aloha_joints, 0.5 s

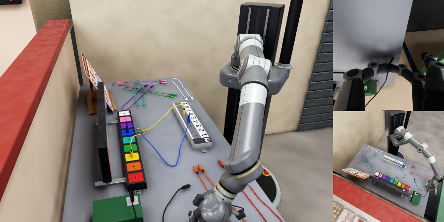R joints -22 81 -13 34 -32 57 -22, 901 145 818, 42 -31 -86, 76 64 14, 0, tips 0 -12 158, 30 94 177, 0 7 160, -30 94 176. Torso joints 779. Base. Camera 1370 367 1535, -74 -47 -48, -53 85 -1
[-0.377, 1.419, -0.233, 0.600, -0.563, 0.990, -0.387, 0.00, 0.000, -0.012, 0.158, 0.030, 0.094, 0.177, 0.000, 0.007, 0.160, -0.030, 0.094, 0.176, 0.779, 0.000, 0.000, 0.000]

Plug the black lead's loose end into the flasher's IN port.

[-0.379, 1.421, -0.232, 0.606, -0.562, 0.980, -0.379, 0.00, 0.000, -0.003, 0.153, 0.030, 0.094, 0.177, 0.000, -0.007, 0.152, -0.030, 0.094, 0.177, 0.779, 0.000, 0.000, 0.000]
